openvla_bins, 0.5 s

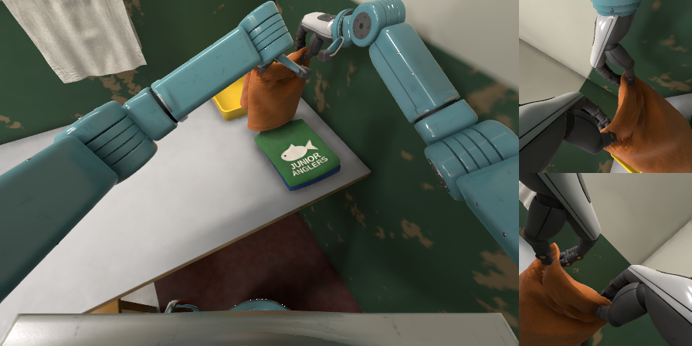R 113 -313 598, -18 20 96, -44 -89 11, 4, tips 16 37 124, 21 56 125, 4 57 125. L 8 -268 568, -18 21 96, -19 95 -24, 4, tips 16 -39 123, 21 -57 125, 4 -57 124. Base. Head 0 56. Camera 593, 0 -56 -83

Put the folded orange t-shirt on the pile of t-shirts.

134 148 134 125 127 126 0 128 128 128 128 128 128 128 128 128 135 148 134 126 130 127 0 128 128 128 128 128 128 128 128 128 128 128 128 128 128
